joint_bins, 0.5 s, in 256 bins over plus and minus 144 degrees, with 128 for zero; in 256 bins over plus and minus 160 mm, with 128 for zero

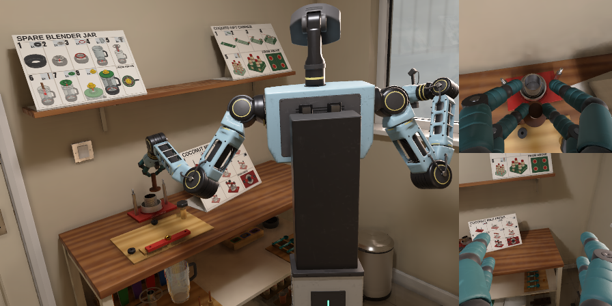R joints -13 22 66 143 -73 88 -111, 340 -315 1341, 76 62 -20, 62 -78 -9, 112, tips 19 -66 131, 19 66 131, -19 66 131, -19 -66 131. L joints -25 28 59 107 -135 68 -97, 332 666 1094, 60 37 -71, 53 -85 1, 33, tips 19 25 131, 19 -24 131, -19 -15 132, -19 15 133. Torso joints 883. Base. Camera -1113 170 1588, 95 10 -29, 8 -99 -8

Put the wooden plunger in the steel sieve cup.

128 128 128 128 128 128 128 255 128 128 128 128 128 128 128 128 128 128 128 128 130 129 127 127 127 128 129 76 128 128 128 128 128 128 128 128 128 128 128 128 128 128 128 128
